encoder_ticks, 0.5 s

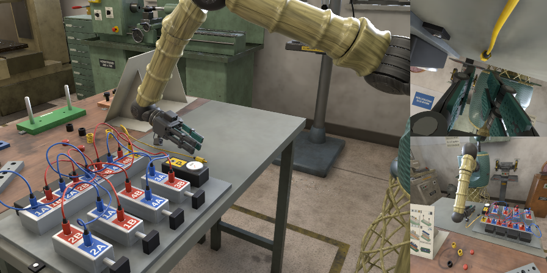R joints 125 40 -40 88 28 -105 -1, 431 -634 59, -23 93 -30, -97 -24 -1, 23. Torso joints 636. Camera 1036 171 548, -57 -71 -42, -77 63 -1
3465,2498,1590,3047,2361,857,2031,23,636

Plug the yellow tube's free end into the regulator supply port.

3425,2506,1614,3037,2367,874,2022,22,636
